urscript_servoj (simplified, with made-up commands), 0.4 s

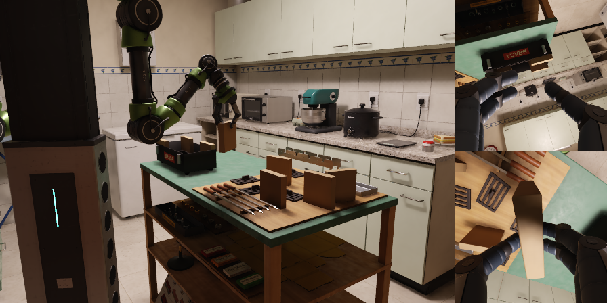R joints 54 -6 141 -34 -106 -132, 228 -510 265, 10 -4 -99, 46 89 1, 19, tips 0 -18 144, 12 18 147, -12 18 146. L joints -12 -29 141 0 -36 -131, 439 78 291, 53 -60 -60, 85 41 34, 33, tips 0 26 146, 12 -25 147, -12 -25 147. Torso joints 792. Base. Camera -1145 -461 440, 98 -3 -20, -4 -100 -2
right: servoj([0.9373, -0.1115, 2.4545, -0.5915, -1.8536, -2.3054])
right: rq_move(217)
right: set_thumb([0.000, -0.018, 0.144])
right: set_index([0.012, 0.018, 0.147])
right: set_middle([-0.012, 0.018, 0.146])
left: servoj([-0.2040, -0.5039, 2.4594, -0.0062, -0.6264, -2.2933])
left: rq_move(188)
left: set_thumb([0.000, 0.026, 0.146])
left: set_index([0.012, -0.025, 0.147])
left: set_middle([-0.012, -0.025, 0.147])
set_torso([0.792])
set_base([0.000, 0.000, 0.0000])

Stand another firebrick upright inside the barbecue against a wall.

right: servoj([0.5585, -0.1038, 2.4514, -0.5927, -1.8712, -2.2824])
right: rq_move(247)
right: set_thumb([0.000, 0.004, 0.134])
right: set_index([0.012, -0.002, 0.139])
right: set_middle([-0.012, -0.001, 0.138])
left: servoj([-0.2024, -0.5048, 2.4591, -0.0022, -0.6250, -2.2963])
left: set_index([0.012, -0.024, 0.146])
left: set_middle([-0.012, -0.024, 0.146])
set_base([0.000, 0.000, 0.0001])
